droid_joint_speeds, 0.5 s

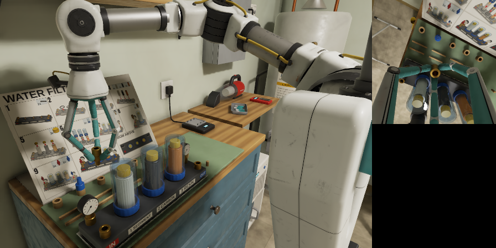R joints 116 3 -100 80 -67 86 -18, 460 163 146, 0 0 -100, 5 -100 0, 15, tips 0 -13 198, 14 9 199, -10 7 199. Torso joints 323. Base. Camera -37 363 433, 66 -65 -38, -70 -71 2

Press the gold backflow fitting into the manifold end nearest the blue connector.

[0.10, -0.19, 0.12, 0.23, 0.08, -0.07, 0.43, 0.81, 0.000, 0.000, 0.000, 0.000, -0.002, 0.000, 0.000, 0.000, 0.000, 0.000, 0.000, 0.000, 0.000]
